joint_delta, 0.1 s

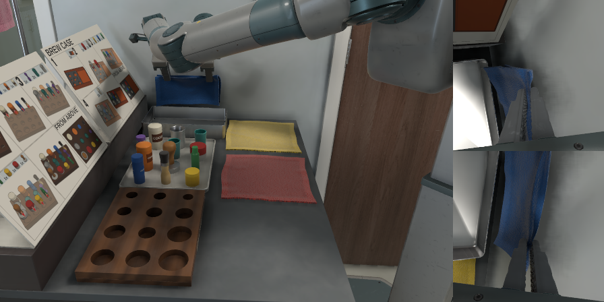R joints 72 -13 -81 47 31 -94 8, 788 54 171, 46 -41 -79, 62 -49 61, 7. L joints 66 23 -59 53 73 -57 -110, 893 175 171, 46 -40 -79, 62 -49 61, 8. Torso joints 795. Base. Camera -319 894 571, 68 -57 -46, -64 -77 1

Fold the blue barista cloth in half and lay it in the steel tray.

R500500499500499500500501 L500500500501500501500499 B500500500
